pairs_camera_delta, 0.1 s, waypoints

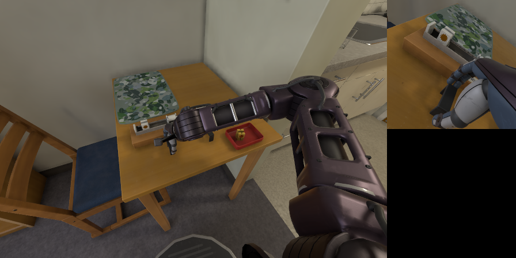R -81 53 523, -16 72 68, -39 -68 63, 51, tips 13 6 105, 20 70 105, 5 70 105, -8 34 56, -18 33 50. Base. Head -15 47. Camera 1205, 0 -68 -73

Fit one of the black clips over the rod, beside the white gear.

position x=+0 y=+3 z=+3 rotation rx=+0.1 ry=+0.4 rz=+0.6 grip=-8 thumb thumb_x=+0 thumb_y=+4 thumb_z=+0 index index_x=+0 index_y=-5 index_z=+0 middle middle_x=+0 middle_y=-5 middle_z=+0 little little_x=+0 little_y=+0 little_z=+0 | base forward=+0 left=+0 turn_left=+0.0 | head pan=+0.3 tilt=+0.1
